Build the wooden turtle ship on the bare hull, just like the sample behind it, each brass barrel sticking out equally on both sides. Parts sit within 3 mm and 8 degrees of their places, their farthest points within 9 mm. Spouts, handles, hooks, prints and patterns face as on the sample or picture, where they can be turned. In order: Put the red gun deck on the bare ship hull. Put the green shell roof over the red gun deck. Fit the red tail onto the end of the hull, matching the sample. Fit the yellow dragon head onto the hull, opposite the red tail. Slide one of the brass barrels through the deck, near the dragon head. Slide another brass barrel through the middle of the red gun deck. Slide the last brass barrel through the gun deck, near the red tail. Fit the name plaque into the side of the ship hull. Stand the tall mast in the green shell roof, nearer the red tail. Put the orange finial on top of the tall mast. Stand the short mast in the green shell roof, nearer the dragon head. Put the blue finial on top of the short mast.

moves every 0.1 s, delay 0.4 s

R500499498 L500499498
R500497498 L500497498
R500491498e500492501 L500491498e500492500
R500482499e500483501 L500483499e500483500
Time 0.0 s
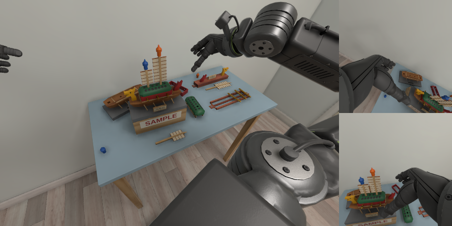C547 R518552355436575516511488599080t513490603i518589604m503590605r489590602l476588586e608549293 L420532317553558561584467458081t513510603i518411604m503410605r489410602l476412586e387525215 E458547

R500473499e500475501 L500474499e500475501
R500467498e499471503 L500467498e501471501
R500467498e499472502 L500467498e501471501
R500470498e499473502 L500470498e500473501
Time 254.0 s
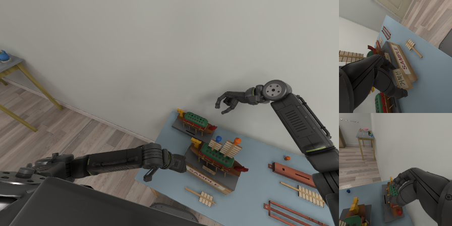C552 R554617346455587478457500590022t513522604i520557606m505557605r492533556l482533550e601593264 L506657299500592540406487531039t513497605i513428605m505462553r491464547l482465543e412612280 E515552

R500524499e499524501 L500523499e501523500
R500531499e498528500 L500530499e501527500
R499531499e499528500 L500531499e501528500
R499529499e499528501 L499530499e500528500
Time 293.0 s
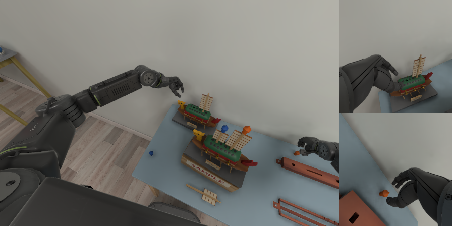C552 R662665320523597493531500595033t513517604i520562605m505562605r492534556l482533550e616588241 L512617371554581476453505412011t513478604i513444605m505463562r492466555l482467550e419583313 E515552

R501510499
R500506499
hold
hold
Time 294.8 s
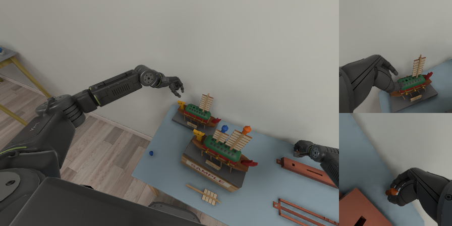C552 R663673320523597492533500594016t513523604i520551606m505552606r492534556l482533550e611593247 L512617371554581476453505412011t513478604i513444605m505463562r492466555l482467550e419583313 E515552

R498482498t501512497i499493498m500494498l501500498
R498485499m500493497r500500498l500500498
Rr500500498l500500498
Rr500500498l500500498
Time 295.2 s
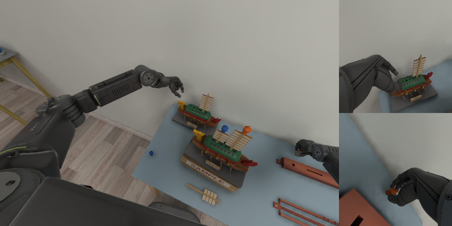C552 R663671320523597492533500594014t513524604i520551605m505551605r492534554l482533549e613592245 L512617371554581476453505412011t513478604i513444605m505463562r492466555l482467550e419583313 E515552

hold
Rr500500498l500501498
hold
R498498499r500500498
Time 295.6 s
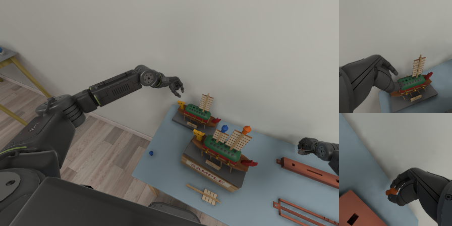C552 R663666320523597492533500594014t513524604i520550605m505551605r492534552l482533546e615590242 L512617371554581476453505412011t513478604i513444605m505463562r492466555l482467550e419583313 E515552

R493495501502499499500
R487492503504497498500
R477486507507494496500r500501499l500501499
R468480510510491494500e507495478
R462476512513487494500
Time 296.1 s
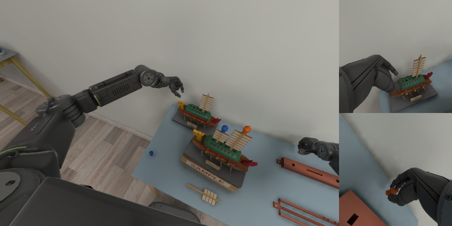C552 R663666320523597492533500594014t513524604i520550605m505551605r492533549l482534544e615590242 L512617371554581476453505412011t513478604i513444605m505463562r492466555l482467550e419583313 E515552

R460475513515484495500
R461476514516482497500t501513496i499494498m499494498r499501499
R464477515515481499500
R466478515515480500500
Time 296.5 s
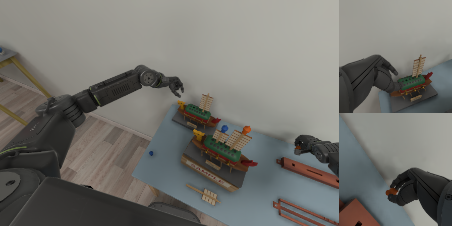C552 R656661323528596502526491596014t513524604i520550605m505551605r492534548l482535543e617589237 L512618371554581476453505412011t513478604i513444605m505463562r492466555l482467550e419583313 E515552

R468479515514479501500
R468479515514479502500
R469478515513479502500
R467476517512479503500
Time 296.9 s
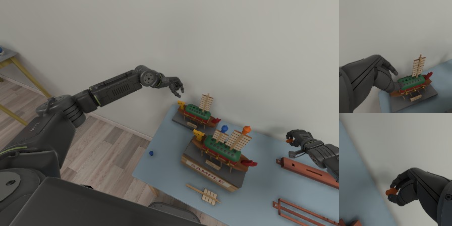C552 R644654329529593524506473596013t513524604i520550605m505551605r491535547l482535543e619588230 L512618371554581476453505412011t513478604i513444605m505463562r492466555l482467550e419583313 E515552

R464474518512478504500
R460470520510479504500
R455468522508480504500
R451465523505483503500
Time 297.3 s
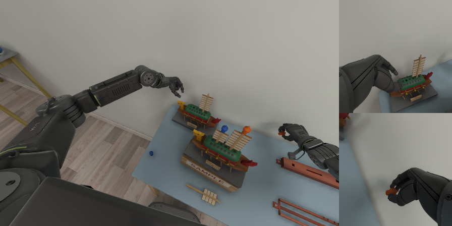C552 R633647335520588543484459590013t513524604i520550605m504551605r491535547l482535543e620584229 L512618371554581476453505412011t513478604i513444605m505463562r492466555l482467550e419583313 E515552

R448464524503486502500
R446463523500490502500
R445463523497494501500
R444463522495498500500
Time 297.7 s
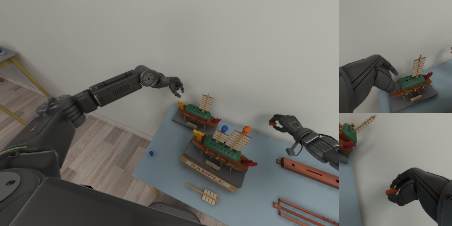C552 R620637343505583556466449579013t513525604i520550605m504551605r491535547l482535543e622577235 L512618371554581476453505412011t513478604i513444605m505463562r492466555l482467550e419583313 E515552

R443464521493500498500
R442464521491503497500
R442465520489505497500
R441465519487507496500
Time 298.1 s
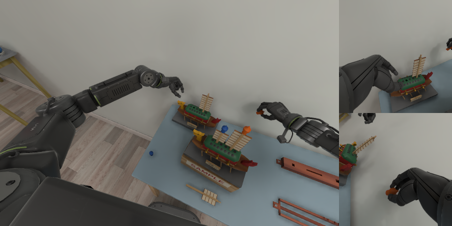C552 R604627350497583556459448575013t513525604i520550605m504551605r491535547l482535543e623571241 L512618371554581476453505412011t513478604i513444605m505463562r492466555l482467550e419583313 E515552

R440466519486508495500
R439468519485510494500
R438470519484511494500e461469557 Le502501501
R438473519482512494500
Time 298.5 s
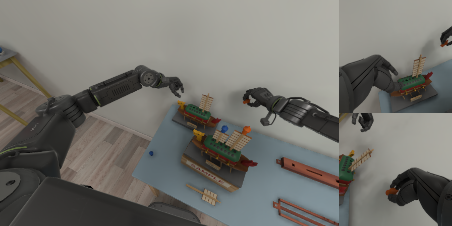C552 R584614358501588547461458582013t513525604i520550605m504551605r491535547l482535543e621563252 L512618371554581476453505412011t513478604i513444605m505463562r492466555l482467550e419583313 E515552

R439477519481511493500 L499499499
R444487516482508494500
R453499513484505495500
R469512508489503497500
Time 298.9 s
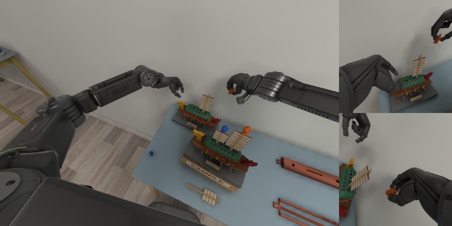C552 R564604364511595530468475591013t513525604i520550605m504551605r491535547l482535543e613553268 L512618371554581476453505412011t513478604i513444605m505463562r492466555l482467550e419583313 E515552

R484519504
R495522501
R500520499
R500513498
